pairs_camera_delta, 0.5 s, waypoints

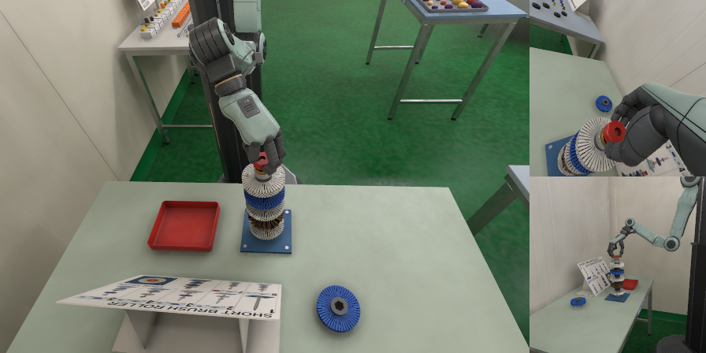R -5 -43 630, 3 66 75, 60 59 -54, 38, tips 19 27 148, 31 83 149, 8 85 150, -13 52 68. Base. Camera 783, -4 -66 -75

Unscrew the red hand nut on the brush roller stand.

position x=+0 y=-1 z=-1 rotation rx=-1.6 ry=-27.7 rz=-32.7 grip=+2 thumb thumb_x=+0 thumb_y=-2 thumb_z=+0 index index_x=+0 index_y=+1 index_z=+0 middle middle_x=+0 middle_y=+1 middle_z=+0 ring ring_x=+0 ring_y=+0 ring_z=+0 | base forward=+0 left=+0 turn_left=+0.0
